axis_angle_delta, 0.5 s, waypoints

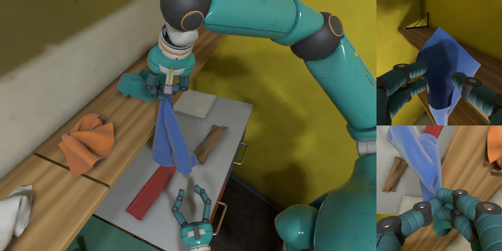R 521 -50 1341, 42 -14 -90, 80 52 29, 0, tips 0 -5 144, 12 5 146, -12 2 145. L 440 14 1029, 62 -76 20, 78 63 0, 30, tips 0 24 145, 12 -23 147, -12 -23 147. Base. Camera 236 279 1659, 40 -58 -71, -86 -50 -7

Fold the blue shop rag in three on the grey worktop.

right position: 0.0 1.1 2.5; rotation: -0.04 -0.09 0.99 16.3; thumb: 0.0 1.3 -0.7; index: 0.0 -1.1 -0.5; middle: 0.0 -0.9 -0.5
left position: 0.3 -0.3 -0.8; rotation: -0.78 -0.62 -0.06 7.3; gripper: 2.9; thumb: 0.0 0.0 0.0; index: 0.0 -0.1 0.0; middle: 0.0 0.1 -0.1
base: 0.0 0.0 0.0
